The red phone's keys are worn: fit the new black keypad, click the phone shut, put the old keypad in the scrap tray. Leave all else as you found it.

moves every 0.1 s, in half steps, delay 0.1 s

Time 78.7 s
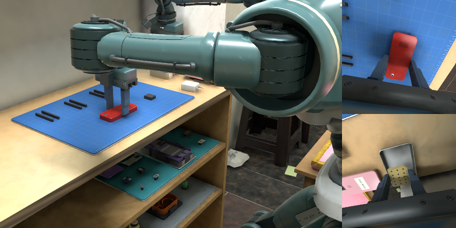C524 R494598587505599509420499560040e562538557 L462608497500600501581501441046e465545422

hold
L501520497
L501510497
L502504499
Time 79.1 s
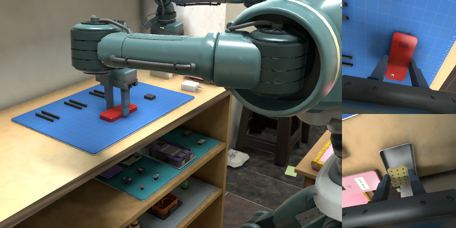C524 R494598587505599509420499560040e562538557 L462608497500600501581501441046e465545422

L500496500
L502488499499504498500
L503482501499510498500
L501486502500526500500e500484500
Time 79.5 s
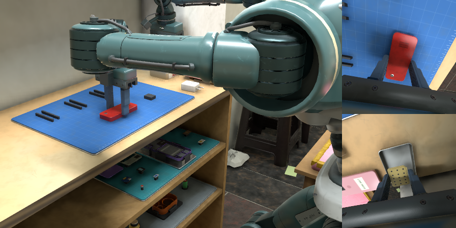C524 R494598587506599509420499560040e562538557 L463607497501600500580500440046e465544422

L499492503500544500500
L500496500500558500500
L500496500500566500500
L499496503500568500500
